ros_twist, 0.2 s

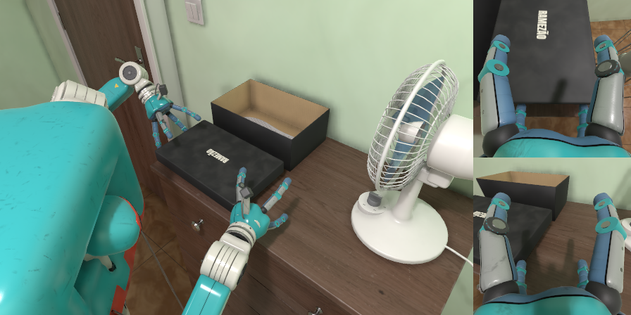R 392 177 99, 42 90 -15, 60 -39 -69, 126, tips 0 -73 123, 72 0 123, 0 72 123, -74 0 123. L 172 450 92, 55 -55 -63, -18 -82 55, 126, tips 0 73 123, 73 0 123, 0 -74 122, -76 0 122. Camera 345 -348 673, -1 76 -65, 100 -4 -6

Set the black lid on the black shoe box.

right_twist: {linear: {x: -0.001, y: -0.003, z: 0.165}, angular: {x: 0.02, y: -0.03, z: 0.00}}
right_gripper: {position: 0.126}
right_thumb: {thumb_x: 0.000, thumb_y: 0.000, thumb_z: 0.000}
right_index: {index_x: 0.000, index_y: 0.000, index_z: 0.000}
right_middle: {middle_x: 0.000, middle_y: 0.000, middle_z: 0.000}
right_ring: {ring_x: 0.000, ring_y: 0.000, ring_z: 0.000}
left_twist: {linear: {x: -0.004, y: -0.001, z: 0.172}, angular: {x: 0.02, y: -0.05, z: 0.00}}
left_gripper: {position: 0.118}
left_thumb: {thumb_x: 0.000, thumb_y: 0.000, thumb_z: 0.000}
left_index: {index_x: 0.000, index_y: 0.000, index_z: 0.000}
left_middle: {middle_x: 0.000, middle_y: 0.003, middle_z: 0.005}
left_ring: {ring_x: 0.006, ring_y: 0.000, ring_z: 0.000}
